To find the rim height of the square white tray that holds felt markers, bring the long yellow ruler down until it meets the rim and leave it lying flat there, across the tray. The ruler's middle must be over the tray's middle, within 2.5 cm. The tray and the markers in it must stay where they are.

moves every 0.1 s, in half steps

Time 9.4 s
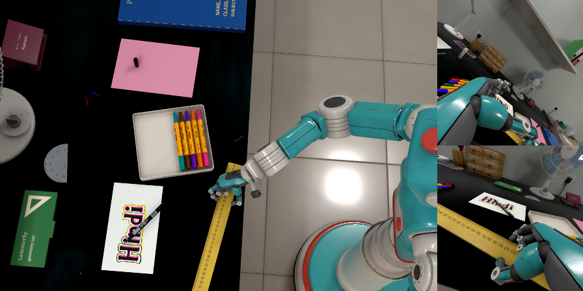C568 R510829347482580443405500531020t511509573i511548574m504530542r493528538l486527534e578812393 L537781281465483592594489534063t510508581i514431582m503430583r492430580l481431568e600826268

R484494560500538500500
R482496561500538500500
R482496561500538500500i501493497
R483498558500538500500i501492497r500500499
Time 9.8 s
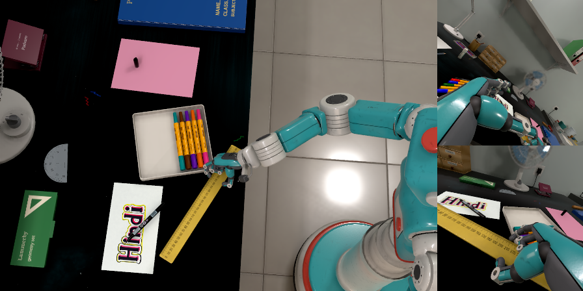C568 R506828360467580451417500556020t511509573i511548574m504530542r493528538l486527534e578812394 L537781282465483592594489534063t510508581i514431582m503430583r492430580l481431568e600826268

R483500558500538500500
R483500558500538500500
R484500560501538502500
R483502558501538502500
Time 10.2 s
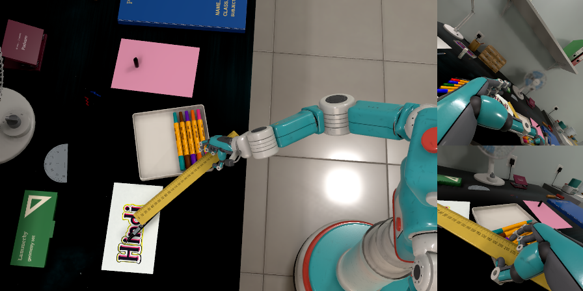C568 R501829372456580460434500575020t511509573i511548574m504530542r493528537l486527534e578811394 L537781282465483592594489534063t510508581i514431582m503430583r492430580l481431568e600826268

R483504558500538500500
R484506554500538500500
R486508549500538500500
R489508539500538500500
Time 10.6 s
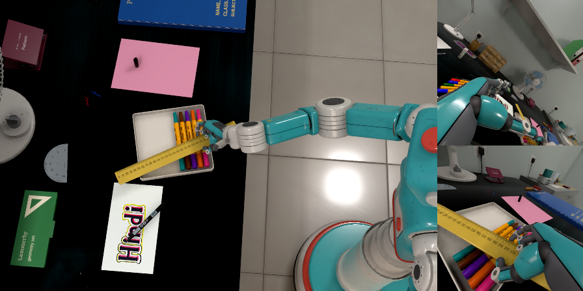C568 R496830385445580476461500592020t511509573i511548574m504530542r493528537l486527534e575809391 L537781282465483592594489534063t510508581i514431582m503430583r492430580l481431568e600826268

R493510530500538500500
R498514520501532502500
R502516512501526502500
R502516506
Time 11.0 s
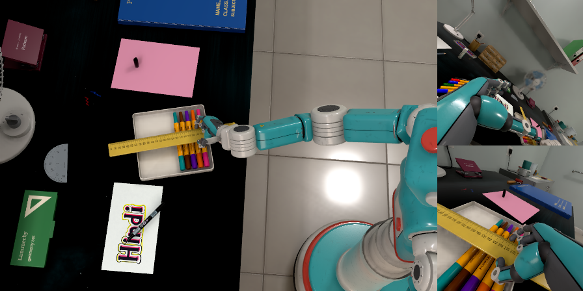C568 R495833390441580489482500598020t511509573i511548574m504530542r493528537l486527534e572807385 L537781281465483592594489534063t510508581i514431582m503430583r492430580l481431568e600826268

R503516503500504500500t500507499i501493498
R505514503500502500500t500508498i501492497
R504510501t501508498
R504504499
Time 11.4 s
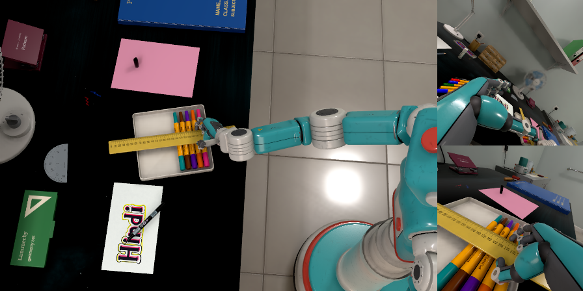C568 R495837391441580492487500599020t510509573i511548574m504530542r493528537l486527534e571807383 L537781282465483592594489534063t510508581i514431582m503430583r492430580l481431568e600826268

R504500501t501506499i501494498
Rm500500501r500500501
Rt500506499l500500501
hold
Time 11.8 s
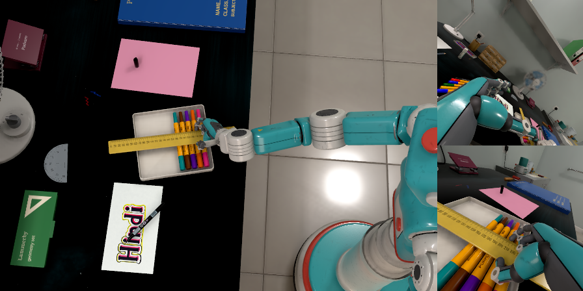C568 R495837390441580492487500599020t511509573i511548573m504530542r493528537l486527534e571807383 L537781281465483592594489534063t510508581i514431582m503430583r492430580l481431568e600826268

hold
Rt500507499
Rt500508498i501493497
Rt500509498i501492497l500500499
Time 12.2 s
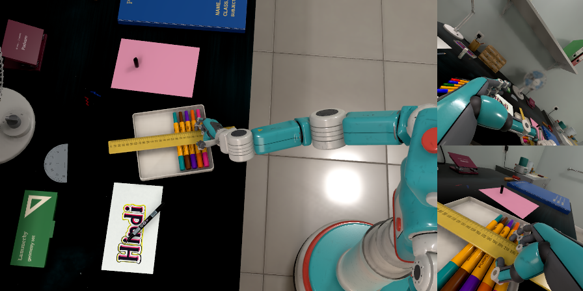C568 R495837390441580492487500599020t511509573i511548573m504530543r493528538l485527535e571807383 L537781281465483592594489534063t510508581i514431582m503430583r492430580l481431568e600826268

Rt500505499i500496498
Rt500500501i500500501l500500501
Rt500498500i500502500l500500501
Rt500495500i500504500
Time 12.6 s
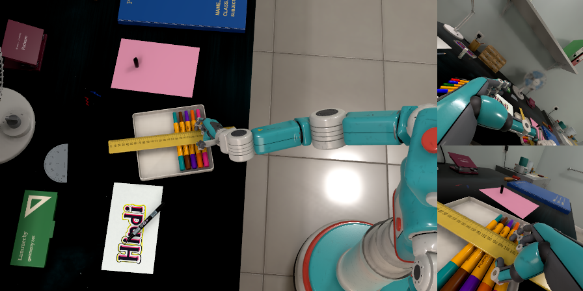C568 R495837390441580492487500599021t511508573i511549573m504530543r493528538l485527535e571807383 L537781281465483592594489534063t510508581i514431582m503430583r492430580l481431568e600826268

Rt499492499i499511499m500500502r500500501l500500501
Rt499496499i499508499m500499503r500499502l500500502
Rm500500504l501499504
Rt500501500i500501500m500500503r500498503l501499504
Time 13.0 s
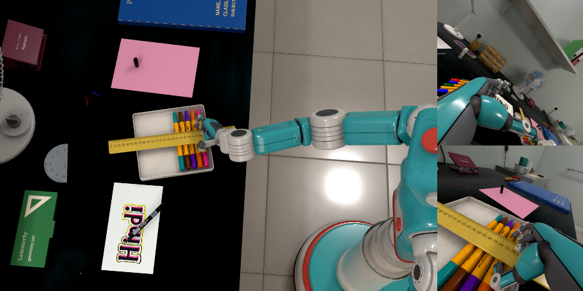C568 R495837390441580492487500599030t510503572i510558573m504529546r493527540l486526537e571807383 L537781281465483592594489534063t510508581i514431582m503430583r492430580l481431568e600826268

R504492501t500499500i500501500m500500503
R504480501t500499500r500499502l500500503
R507460502499494504500t501494504i500507504l500500501
R515438501499486509500t502494504r500500501e513502542
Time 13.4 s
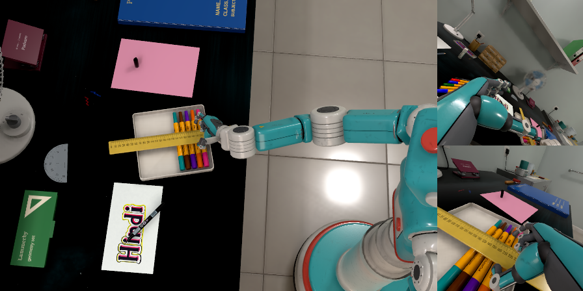C568 R495831390440579490484500599036t511500574i510562575m504529548r493526543l486526540e572807385 L537781281465483592594489534063t510508581i514431582m503430583r492430580l481431568e600826268

R529428499496482514500t500494504i500507505l500500499e525506557
R549426495495480516500t500494504i500506504
R567430491495478516500t499495503r500501501
R579440489497478516500t499497502
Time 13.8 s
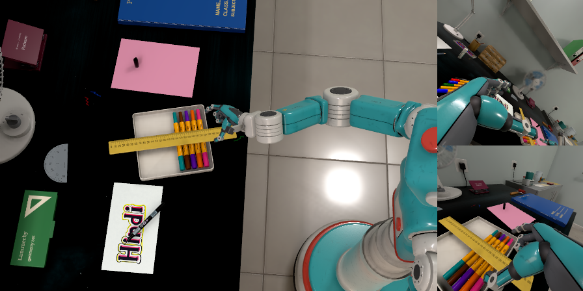C568 R506816389433571478469500595047t510493579i510570580m504529548r493526543l486526539e579810398 L537781282465483592594489534063t510508581i514431582m503430583r492430580l481431568e600826268

R574454489496482514500
R560468491495484512500
R540480493496488508500
hold
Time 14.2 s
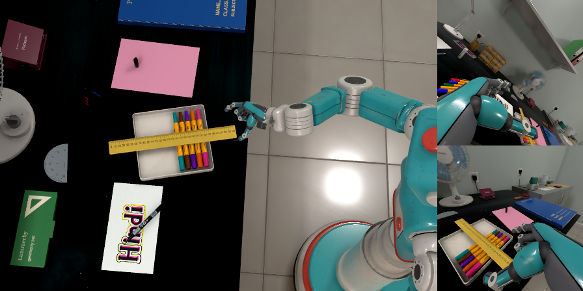C568 R517810387431566470460500591047t510492580i510570580m504529548r493527544l486526539e588812406 L537781282465483592594489533063t510508581i514431582m503430583r492430580l481431568e600826268

R506498498
hold
hold
hold
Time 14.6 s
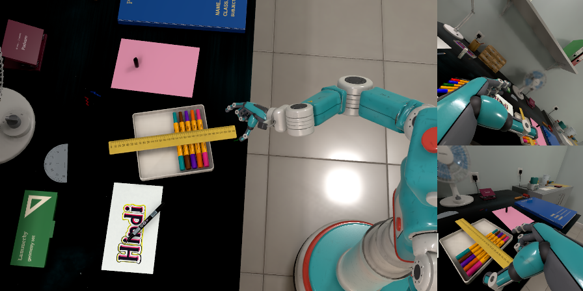C568 R517810387431566470460500592047t510492580i510570580m504529548r493527544l486526539e588812406 L537781282465483592594489534063t510508581i514431582m503430583r492430580l481431568e600826268

hold
hold
hold
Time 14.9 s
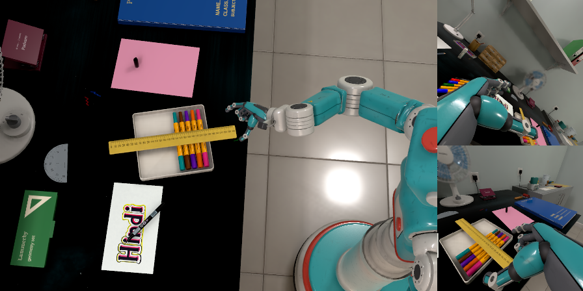C568 R517810387431566470460500592047t510492580i510570580m504529548r493527544l486526539e588812406 L537781282465483592594489534063t510508581i514431582m503430583r492430580l481431568e600826268

hold
R503498501
done
